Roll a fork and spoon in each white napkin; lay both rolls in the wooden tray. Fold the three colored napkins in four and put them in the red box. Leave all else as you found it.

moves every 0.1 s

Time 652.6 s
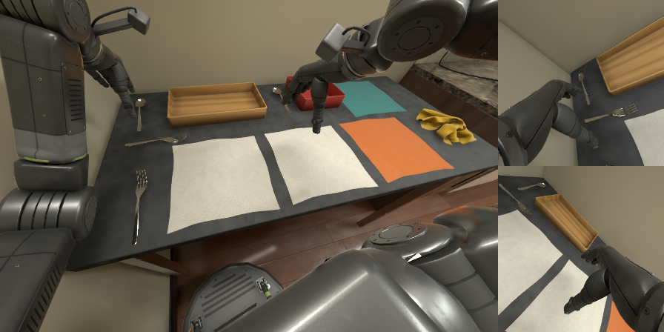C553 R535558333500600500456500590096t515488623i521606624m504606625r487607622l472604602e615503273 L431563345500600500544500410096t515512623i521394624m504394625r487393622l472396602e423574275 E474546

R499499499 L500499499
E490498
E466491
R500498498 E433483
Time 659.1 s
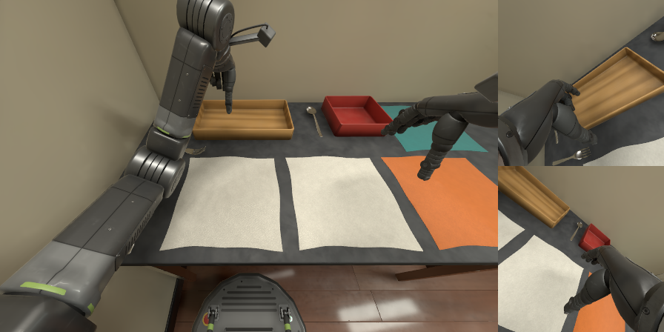C551 R578559307500600500500500600096t515488623i521606624m504606625r487607622l472604602e623504218 L486564365500600500505500400060t515505625i515403625m506456574r490459566l478461559e450574304 E500543

L479500508501490499500t500489499i500513494e478493502
L478501508501489499500t500490494i500511491e479492502
L478501508501488500500t499489488i500511484e479492501
L477501508501487499500t501489484i501511488e480492501
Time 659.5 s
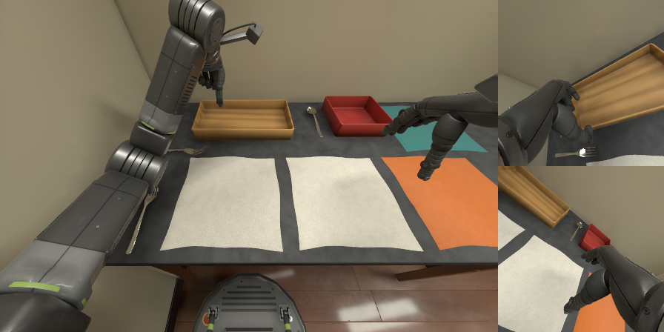C551 R578559307500600500500500600096t515488623i521606624m504606625r487607622l472604602e623504218 L478565368500600502520501402036t515489616i516420612m506456574r490460566l478461559e442571305 E500543

L476502509502487499500t501490488i501510493e480492500
L475503509502486499500t501488493i501510498e480492500
L474503509502485500500t501490497i501506499e481491500
L473504510501484499500t501497499i501505499e485493499
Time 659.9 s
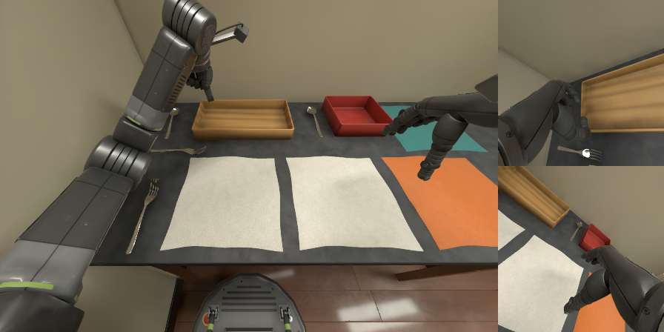C551 R578559307500600500500500600096t515488623i521606624m504606625r487607622l472604602e623504218 L470566372501600504537503407019t517477606i517431608m506456574r490460566l478461559e434568305 E500543

L472505510501484499500i500503500e489496499
L472505510502483499500t500501500
L471507510502482500500t500497500
L471507510502482500500t500496500
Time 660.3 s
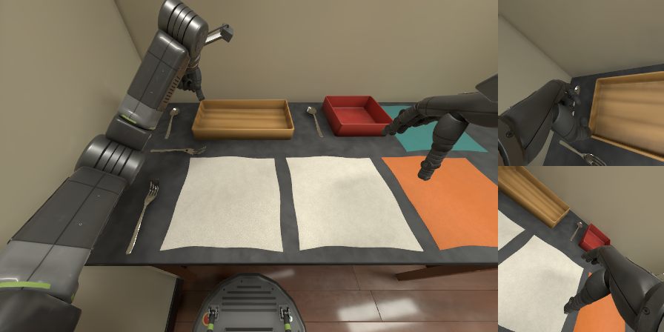C551 R578559307500600500500500600096t515488623i521606624m504606625r487607622l472604602e623504217 L458569377501600506560505420016t517475606i517433608m506456574r490460566l478461559e431567305 E500543

L471508510502481499500t500499500i501502499
L471508509502481499500t500496499i501506498m500500498r500500498l501499499
L472508509502481499500t500501500i500501500m500500501r500501500l501500500
L474509509502481499500t500499501i499498501m500500501r500500501
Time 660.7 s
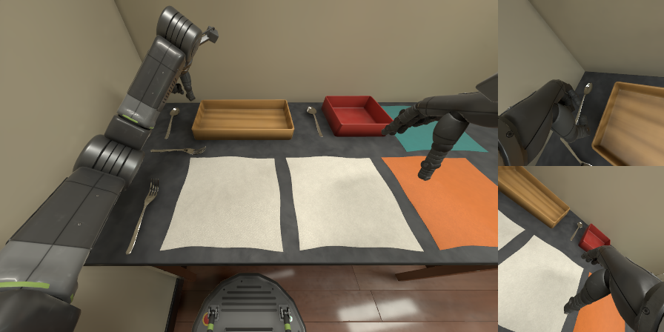C551 R578559307500600500500500600096t515488623i521606624m504606625r487607622l472604602e623504217 L448572380500600508576505436011t517473606i518437607m506457573r490460565l479461559e430567304 E500543

L475510508502481498500t500500501r500500501l500500501
L475511508501481498500t500499500
L476511507501482498500
L478512507501483498500
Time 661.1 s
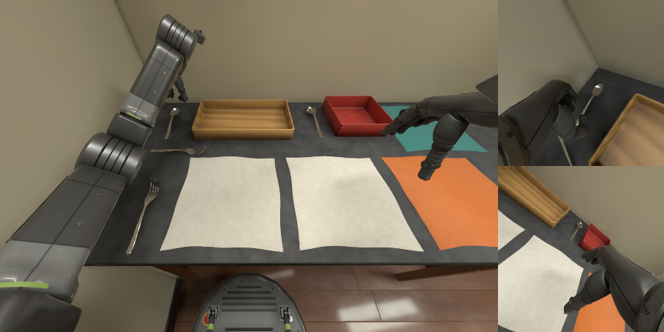C551 R578559307500600500500500600096t515488623i521606624m504606625r487607622l472604602e623504217 L439577384501600510590504457012t517473606i517434608m506457574r490460566l479461560e431566305 E500543

L479513506502484499500
L481513505502485499500
L482513505501485499500
L483513504501486498500
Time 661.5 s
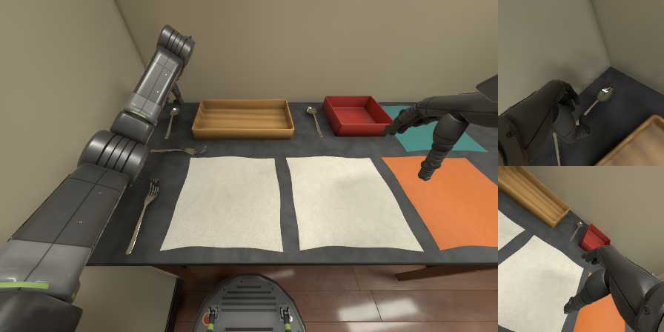C551 R578559307500600500500500600096t515488623i521606624m504606625r487607622l472604602e623504217 L430583387500599512598502480012t517473606i517434608m506457574r490460566l479461560e433565305 E500543

L485512504501487498500
L486512504501488499500
L487511503501489499500
L488511502501489499500
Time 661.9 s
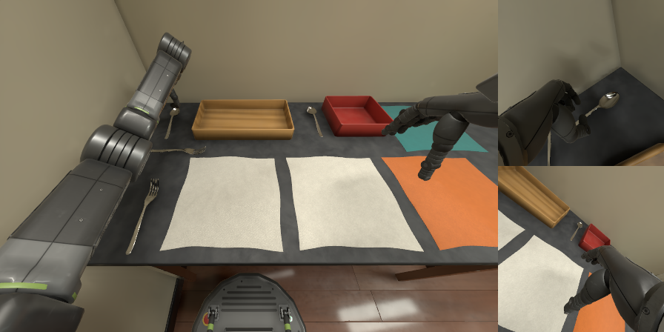C551 R578559307500600500500500600096t515488623i521606624m504606625r487607622l472604602e623504217 L426588389500599513600501494012t517473606i517434608m506457574r490460566l479461560e436563306 E500543

L489510502501489499500
L491508502501491499500
L494504500
hold
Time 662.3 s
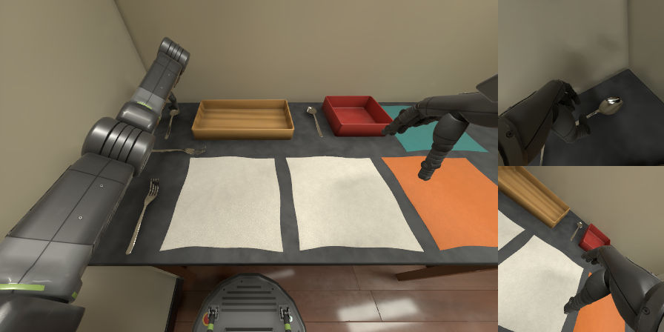C551 R578559307500600500500500600096t515488623i521606624m504606625r487607622l472604602e623504217 L423591390500599514600499506012t517473606i517434608m506457574r490460566l479461560e439559307 E500543

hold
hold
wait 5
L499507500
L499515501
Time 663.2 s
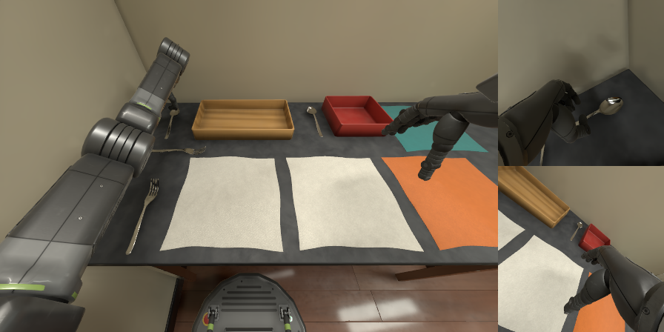C551 R578559307500600500500500600096t515488623i521606624m504606625r487607622l472604602e623504217 L422592390500599514600499506012t517473606i517434608m506457574r490460566l479461560e439559307 E500543

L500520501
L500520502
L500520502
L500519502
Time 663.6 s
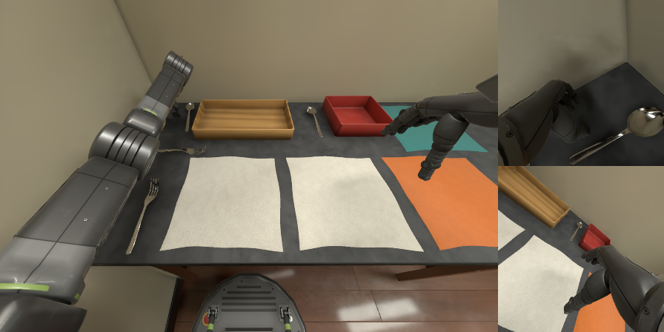C551 R578559307500600500500500600096t515488623i521606624m504606625r487607622l472604602e623504217 L423600391500599514600499506012t517473606i517434608m506457574r490460566l479461560e441561307 E500543

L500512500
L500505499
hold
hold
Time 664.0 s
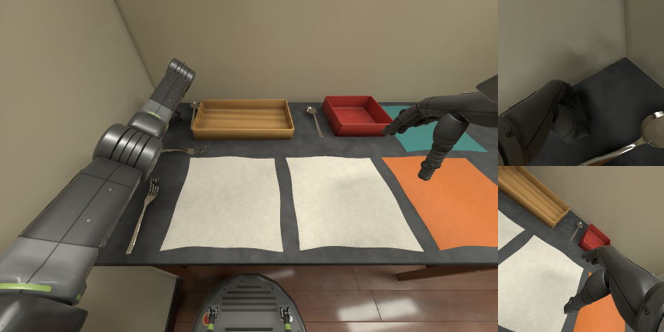C551 R578559307500600500500500600096t515488623i521606624m504606625r487607622l472604602e623504217 L423604391500599514600499506012t517473606i517434608m506457574r490460566l479461560e442562307 E500543

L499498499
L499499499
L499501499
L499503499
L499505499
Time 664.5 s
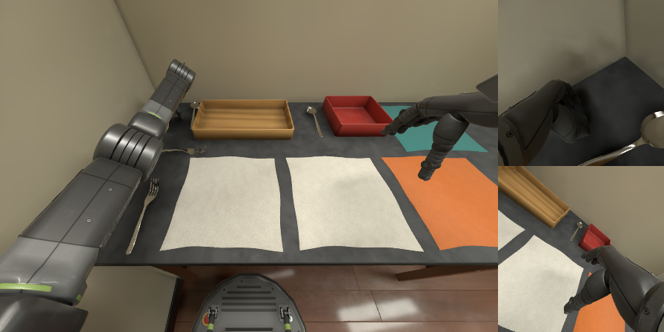C551 R578559307500600500500500600096t515488623i521606624m504606625r487607622l472604602e623504217 L423605391500599514600499506012t517473606i517434608m506457574r490460566l479461560e442562307 E500543

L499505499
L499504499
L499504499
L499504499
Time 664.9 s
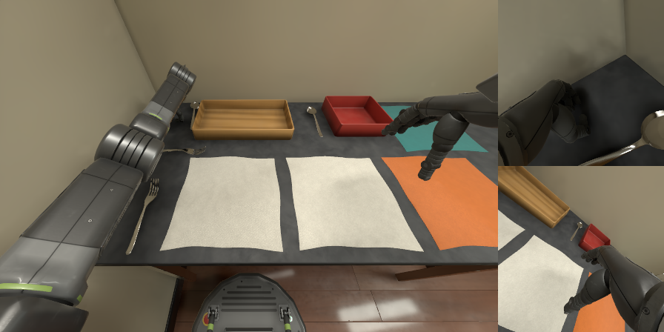C551 R578559307500600500500500600096t515488623i521606624m504606625r487607622l472604602e623504217 L423606391500599514600499506012t517472606i517434608m506457574r490460566l479461560e442563307 E500543

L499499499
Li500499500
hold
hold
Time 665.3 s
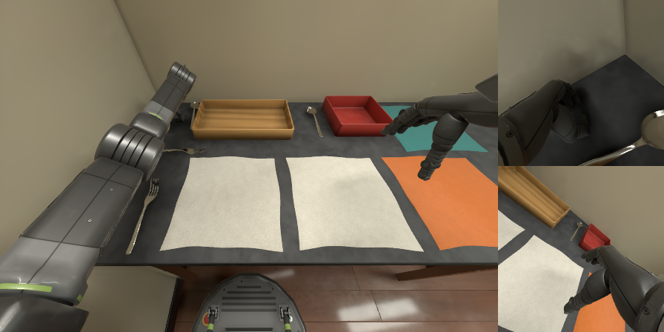C551 R578559307500600500500500600096t515488623i521606624m504606625r487607622l472604602e623504217 L423606391500599514600499506013t517472606i517434607m506457574r490460566l479461560e442562307 E500543

hold
L499499498
hold
L500493499
L502486499499500500500
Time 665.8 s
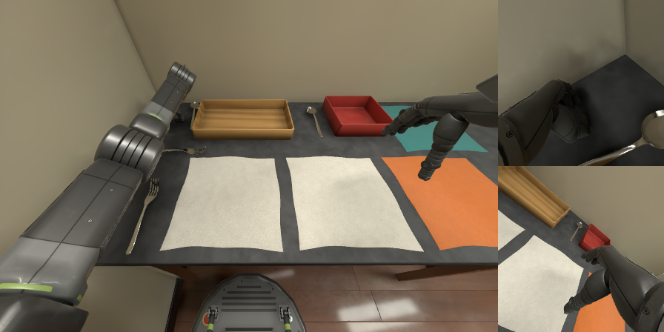C551 R578559307500600500500500600096t515488623i521606624m504606625r487607622l472604602e623504217 L423606391500599514600499506013t517472606i517433607m506457574r490460566l479461560e442563307 E500543

L504479499
L504475499498500500500e522460502
L504473497498500500500e526452500
L504479496e520464499
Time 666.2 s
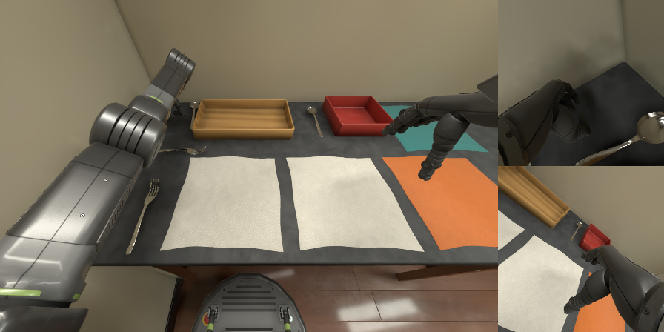C551 R578559307500600500500500600096t515488623i521606624m504606625r487607622l472604602e624504217 L424598391500599512600499506013t517472606i517433607m506457574r490460566l479461560e449549307 E500543

L501490496
hold
L499499499
hold
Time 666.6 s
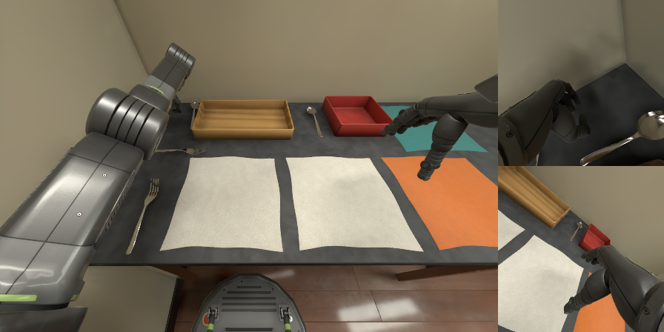C551 R578559307500600500500500600096t515488623i521606624m504606625r487607622l472604602e623504217 L425595391500599511600500506013t517472606i517433607m506457574r490460566l479461560e451546307 E500543

hold
hold
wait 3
Li500500501
Lt501504506i499495508m500500506
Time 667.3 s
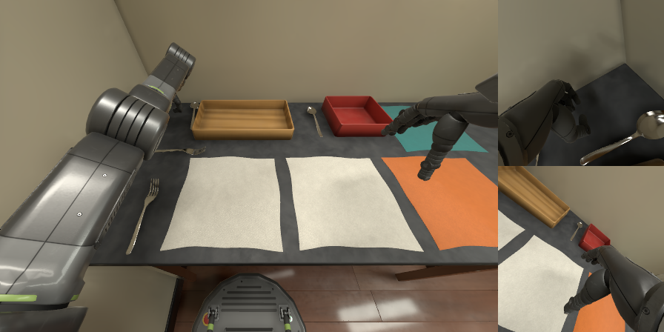C551 R578559307500600500500500600096t515488623i521606624m504606625r487607622l472604602e623504217 L425595391500599511600500506013t517473606i517433609m506457575r490460566l479461560e451546307 E500543

Lt501516515i501481516m499495525
Lt500529517i504469515m499470544
Lt500532510i505471507m497448541
Lt499522502i505486501m501447523
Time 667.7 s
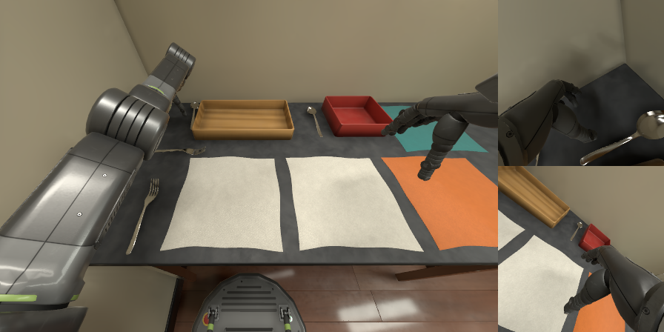C551 R578559307500600500500500600096t515488623i521606624m504606625r487607622l472604602e623504217 L425595391500599511600500506083t518506625i521398625m504417624r490460566l479461560e451546307 E500543

Lt497510499i503493499m503468505
Lt497504498i502497499m502485499
Lt498502499m501494499
hold
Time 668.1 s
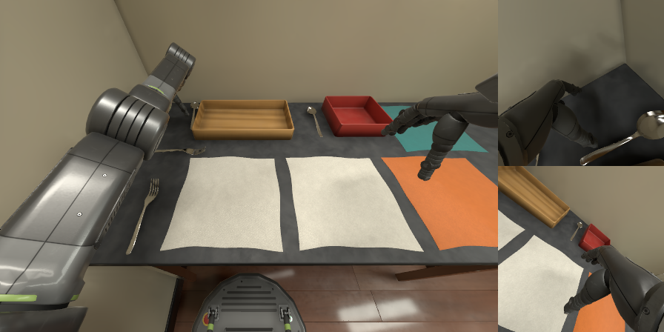C551 R578559307500600500500500600096t515488623i521606624m504606625r487607622l472604602e623504217 L425595391500599511600500506096t515512623i523397625m506394625r490460566l479461560e451546307 E500543

hold
hold
B506500500
B518500501
B529500503
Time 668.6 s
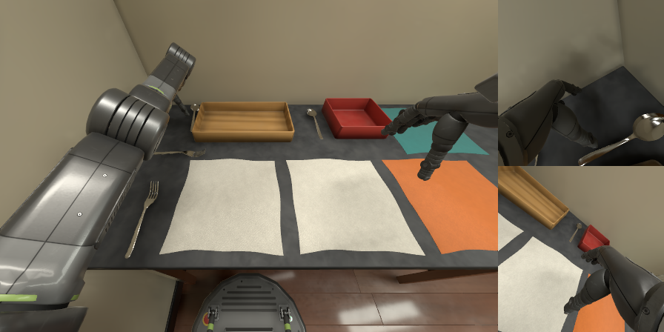C551 R578558307500600501500499600096t515488623i521606624m504606625r487607622l472604602e623504218 L425594392500599512600500506096t515512623i523397625m506394625r490460566l479461560e451546308 E500543

B531500503
B522500502
hold
hold
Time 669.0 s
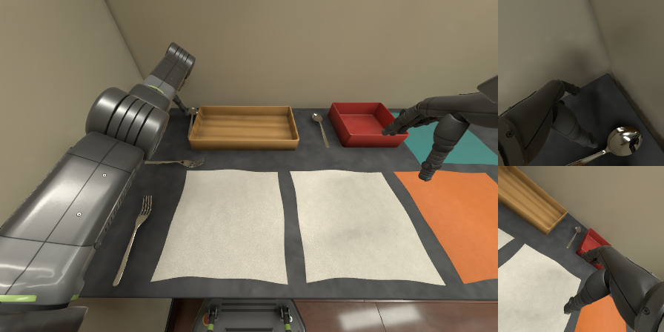C552 R578559306500600499500501600096t515488623i521606624m504606625r487607622l472604602e623504215 L425595390500599510600500506096t515512623i523396625m506394625r490460566l479461560e451545305 E500543

L499492490501500500500
hold
hold
hold
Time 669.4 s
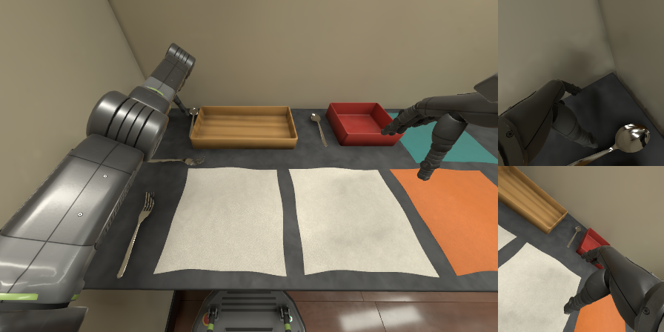C551 R578559307500600500500500600096t515488623i521606624m504606625r487607622l472604602e623504218 L425595391500599511600500506096t515512623i523396625m506394625r490460566l479461560e450547307 E500543

hold
hold
L500496497
hold
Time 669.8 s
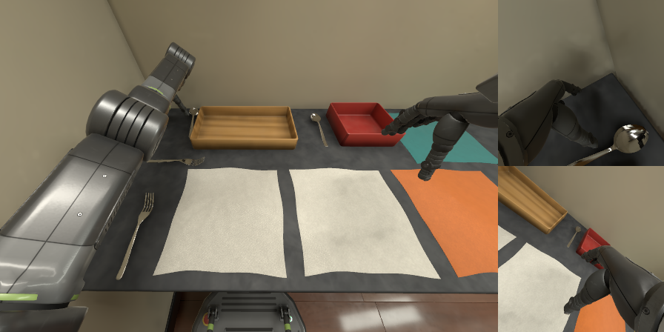C551 R578559307500600500500500600096t515488623i521606624m504606625r487607622l472604602e623504217 L425594391500599511600500506096t515512623i523396625m506394625r490460566l479461560e450546307 E500543

hold
hold
hold
hold
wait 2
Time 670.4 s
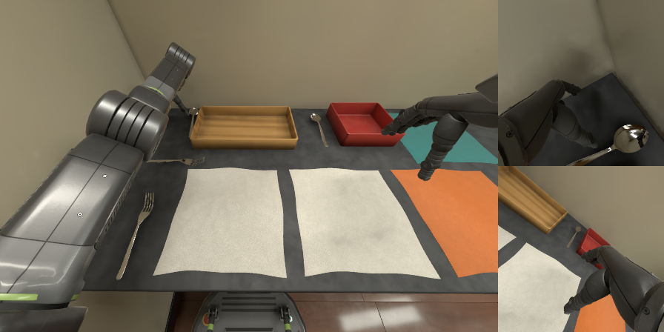C551 R578559307500600500500500600096t515488623i521606624m504606625r487607622l472604602e623504217 L425594391500599511600500506096t515512623i523396625m506394625r490460566l479461560e450546307 E500543

L503498499500500499500t500489501i500505500m500506500e496506501
L507496499500500498500t500483501i500511500m500512500e493510501
L507496499500500497500t500484501i500510500m500512500e494508500
L505495498t500487500i500506498m500512500e498502500
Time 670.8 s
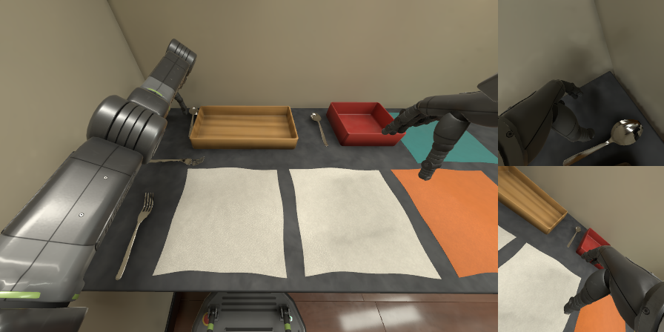C551 R578558307500600500500500600096t515488623i521606624m504606625r487607622l472604602e623504217 L428593391502599511600497506073t515495624i523408626m506406625r490460566l479461560e449549307 E500543

L503497498500500498500t500487500i500507499m500512500
Lt500487500i500512500m500512500
L500500498t500489500i500513500m500512500
Lt500491500i500512500m500512500
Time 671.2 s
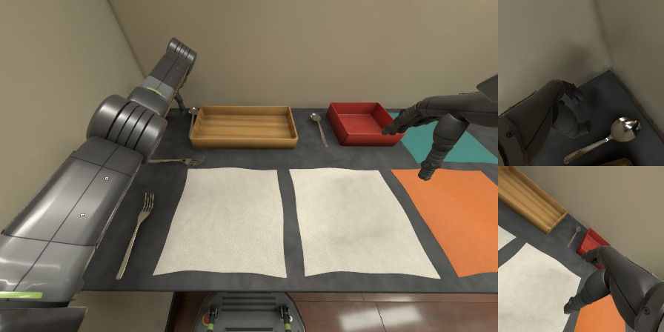C551 R578559307500600500500500600096t515488623i521606624m504606625r487607622l472604602e623504217 L429593391503599511600496506047t515482624i523420625m506420625r490460566l479461560e449549307 E500543

Lt500492500i500512500m500512500
Lt500492500i500512500m500512500
Lt501497499i500502499m500502499
Lt502483495i499508498m500508497r500500497l500500498
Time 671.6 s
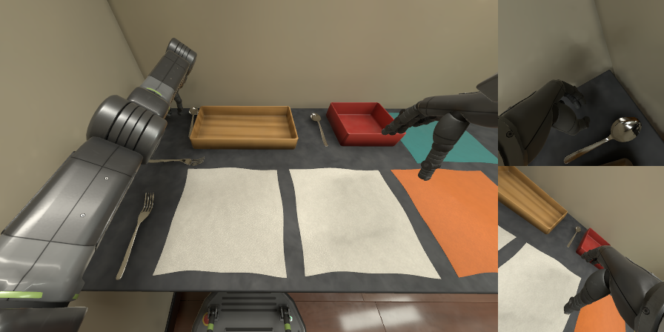C551 R578559307500600500500500600096t515488623i521606624m504606625r487607622l472604602e623504217 L429593391503599511600496506025t515472624i523432625m506432625r490460566l479461560e449549307 E500543

Lt500499500i500503500m500502500r499500500l500500499
Lt500494499i500503500m500504500r500500499
Lt499507502i501497501m500498501r500500501l500500501
L503498499502500499500t500498500i500501500m500502500e493514501
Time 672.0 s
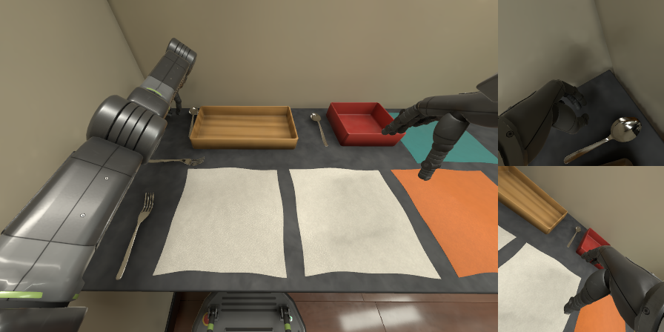C551 R578559307500600500500500600096t515488623i521606624m504606625r487607622l472604602e623504217 L429593391503599511600496506018t515468623i523434625m506436624r490460565l478461559e449549307 E500543

L508496497503499498500t501486495i499508498m500508497r500499498l500500498e484527499
L511496494504499497500t500502501i500499501m500499501r500500501l501500500e481534499
L513497493505499497500t499508502i501498501r500500501e486529498
L516498494506499496500m500495502e492523498
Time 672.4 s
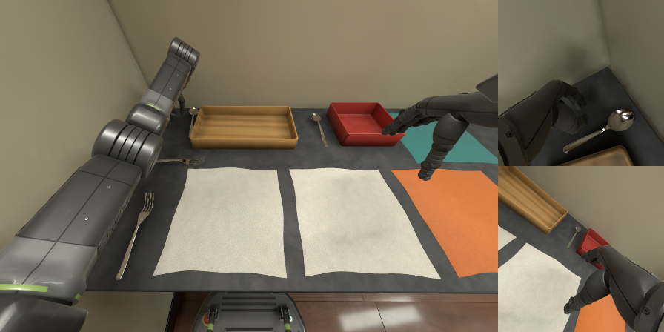C551 R578559307500600500500500600096t515488623i521606624m504606625r487607622l472604602e623504217 L433592390506599516600493507015t515467623i523436625m506437625r490460566l479461559e443560307 E500543

L518498495505499495500l500500501
L517502497504499494500
L515504499503500494500
L513507499501500495500
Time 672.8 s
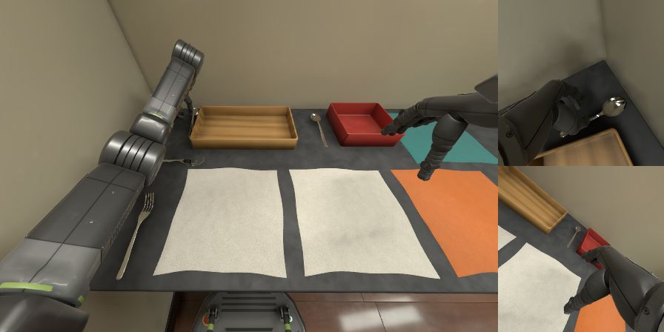C551 R578559307500600500500500600096t515488623i521606624m504606625r487607622l472604602e623504217 L440593389513597522599485507021t515471624i524436625m506435625r490460566l479461560e442566306 E500543

L510507499501500496500
L507505499
hold
L500499499500500499500
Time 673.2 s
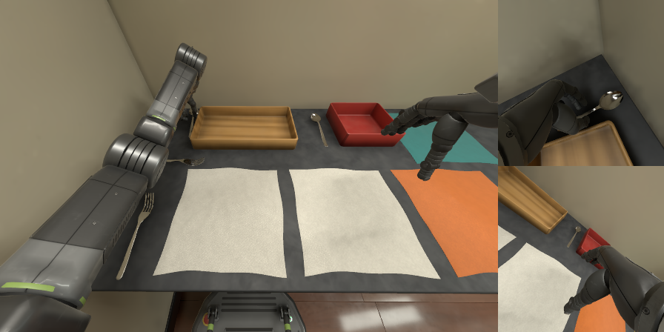C551 R578559307500600500500500600096t515488623i521606624m504606625r487607622l472604602e623504217 L444595389516596523598482507021t515471624i524436625m506435625r490460566l479461560e443567306 E500543

hold
hold
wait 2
L499499500
hold
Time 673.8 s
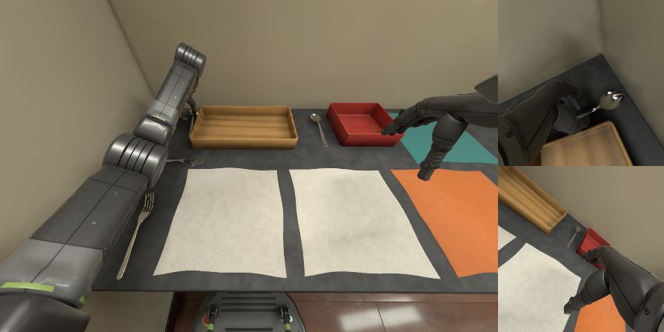C551 R578559307500600500500500600096t515488623i521606624m504606625r487607622l472604602e623504217 L443595389517596522598481507021t515471624i524436625m506435625r490460566l479461560e443567306 E500543

hold
hold
L499500499
L499502499500500501500
L499504500500500502500
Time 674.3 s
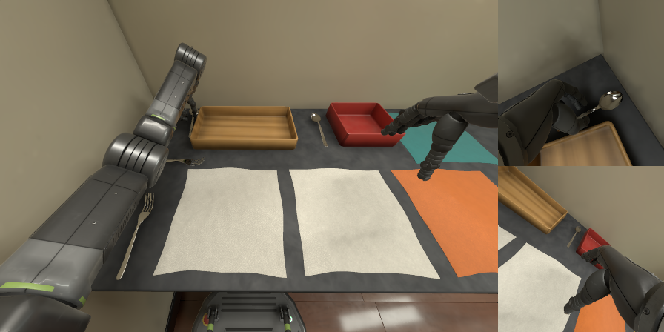C551 R578559307500600500500500600096t515488623i521606624m504606625r487607622l472604602e623504217 L443596389516596522598482507021t515471624i524436625m506435625r490460566l479461560e443567306 E500543

L500505500500500503500
L500504500500500503500
L500504500499500503500
L499504501
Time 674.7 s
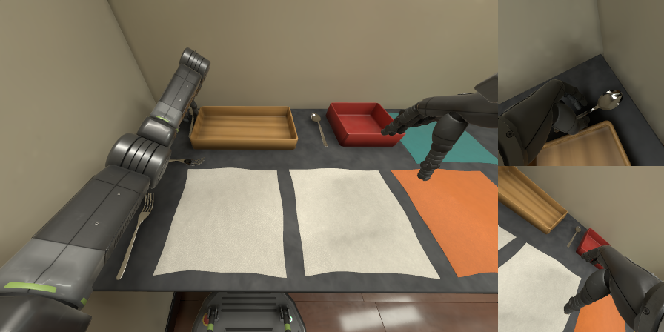C551 R578559307500600500500500600096t515488623i521606624m504606625r487607622l472604602e623504217 L443598390513597522599486507021t515471624i524436625m506435625r490460566l479461560e445567306 E500543

L500505501500500502500
L500505500500500503500t501500501
L501505500
L500504500500500502500
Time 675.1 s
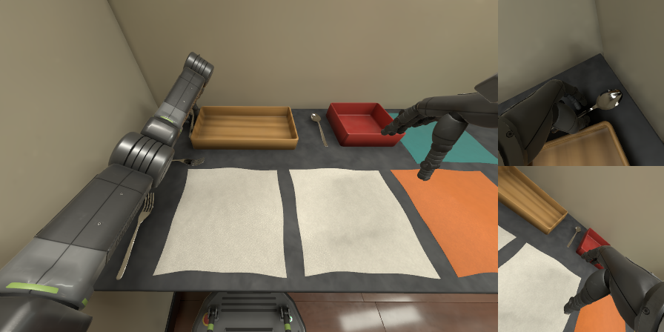C551 R578559307500600500500500600096t515488623i521606624m504606625r487607622l472604602e623504217 L444600390510597521599489507020t515471625i524436625m506435625r490460566l479461560e447567306 E500543

Lt500501500
L499501499500500501500
L499499499500500500500
hold
hold
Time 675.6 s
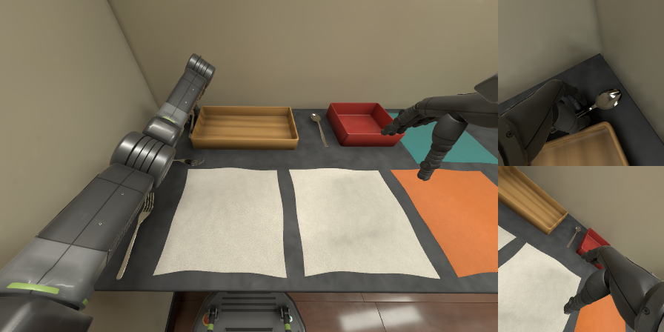C551 R578559307500600500500500600096t515488623i521606624m504606625r487607622l472604602e623504217 L444601391508597521599490507021t515471625i524436625m506436625r490460566l479461560e447567306 E500543

hold
Lm500499501
hold
Lt500495499i500503500m500503500
Lt500494500i500505500m500505500
Li500505500m500505500
Lt500496500i500505500m500505500
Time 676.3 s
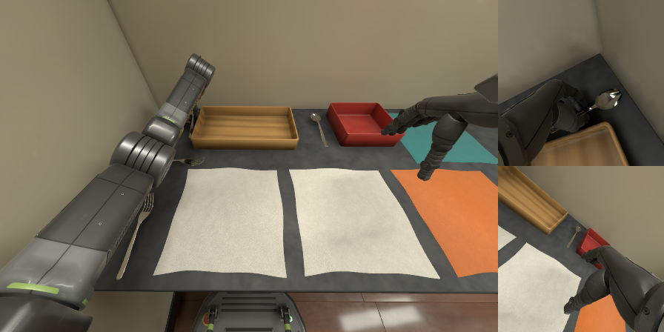C551 R578559307500600500500500600096t515488623i521606624m504606625r487607622l472604602e623504217 L444601391508597521599490507011t515466625i524440625m506440625r490460566l479461560e447567306 E500543

Lt500495500i500505500m500505500
Lt500495500i500505500m500505500
Lt500495500i500506500m500505500
Lt500498499i499502499m500501499
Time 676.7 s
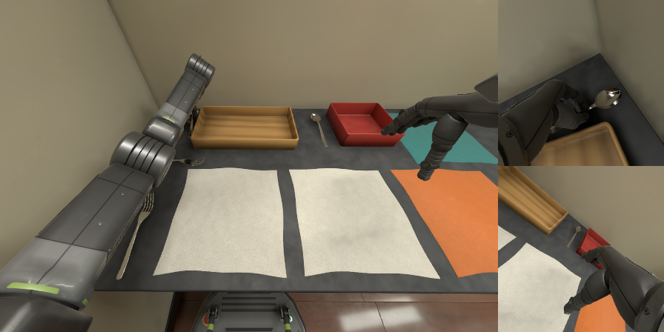C551 R578559307500600500500500600096t515488623i521606624m504606625r487607622l472604602e623504217 L444601391508597521599490507003t515463625i524445626m506445626r490460566l479461560e447567306 E500543

Lt500493497i499502498m500502498r500500499l500500499
Lt501491496i499503498m500503498r500500497l500500497
Ll501500497
Lr500500497l501499497
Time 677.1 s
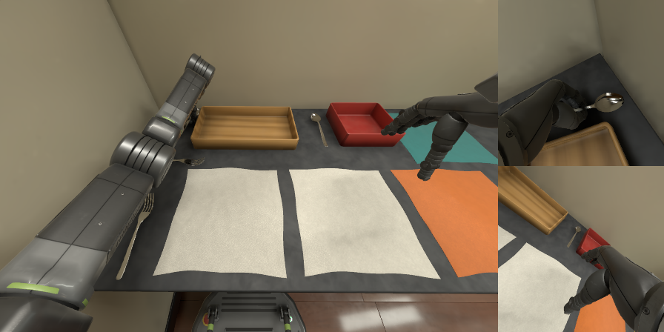C551 R578559307500600500500500600096t515488623i521606624m504606625r487607622l472604602e623504217 L444601391508597521599490507000t516457622i524447625m506448624r490460564l479461557e447567306 E500543

Lt500498500i499501500m499500500r500500497l501499497
Lt499506502i500498501m500501501r500500503l500500503
Lt500503501i500499500m500499501
Lt500497499i500503499m500502499r500500502l500500502
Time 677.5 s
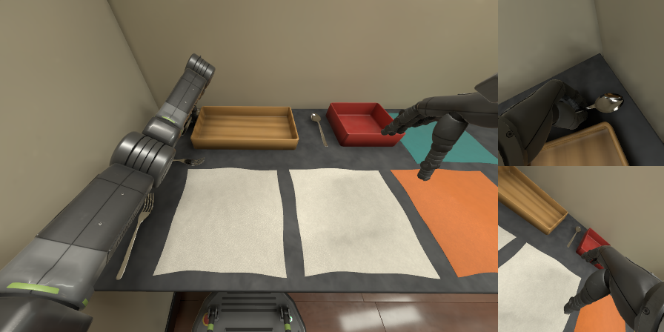C551 R578559307500600500500500600096t515488623i521606624m504606625r487607622l472604602e623504217 L444601391508597521599490507000t515460624i523446625m506448625r490460565l479461558e447567306 E500543

Lt501491497i499505498m500503498r500500497l500500497
Ll501500497
Li499503499r500500497l501500498
Lt501495498r500500498l500500498
